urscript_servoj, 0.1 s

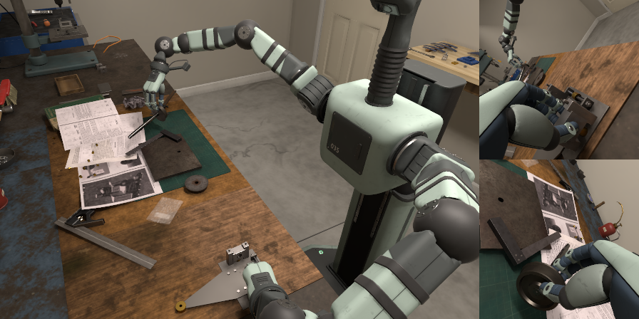R joints 147 49 -19 58 -29 -63 -59, 505 -535 997, 0 -1 -100, 79 61 0, 10, tips 16 32 104, 19 55 105, 4 54 103, -8 34 55. L joints 119 35 16 70 -53 -71 -72, 507 205 936, -6 -29 -96, 23 93 -29, 12, tips 18 -32 104, 17 -59 105, 2 -55 103, -9 -33 55. Torso joints 655. Base. Camera 711 519 1544, -36 -71 -60, -90 45 0
servoj([2.5571, 0.8472, -0.3385, 1.0058, -0.5001, -1.0931, -1.0303]) # right
rq_move(223) # right
set_thumb([0.016, 0.032, 0.104]) # right
set_index([0.019, 0.055, 0.105]) # right
set_middle([0.004, 0.054, 0.103]) # right
set_ring([-0.008, 0.034, 0.055]) # right
servoj([2.0782, 0.6067, 0.2761, 1.2141, -0.9324, -1.2386, -1.2498]) # left
rq_move(217) # left
set_thumb([0.018, -0.032, 0.104]) # left
set_index([0.017, -0.059, 0.105]) # left
set_middle([0.002, -0.055, 0.103]) # left
set_ring([-0.009, -0.033, 0.055]) # left
set_torso([0.655])
set_base([0.000, 0.000, 0.0000])

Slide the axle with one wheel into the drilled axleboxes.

servoj([2.6232, 0.7828, -0.3557, 1.1184, -0.5366, -1.0930, -1.0346]) # right
rq_move(255) # right
set_thumb([0.018, 0.060, 0.090]) # right
set_index([0.018, 0.041, 0.100]) # right
set_middle([0.004, 0.041, 0.097]) # right
servoj([2.1275, 0.6065, 0.2753, 1.2297, -0.9204, -1.2472, -1.2165]) # left
rq_move(195) # left
set_thumb([0.016, -0.026, 0.104]) # left
set_index([0.017, -0.064, 0.105]) # left
set_middle([0.002, -0.061, 0.103]) # left
set_base([0.000, 0.000, 0.0002])
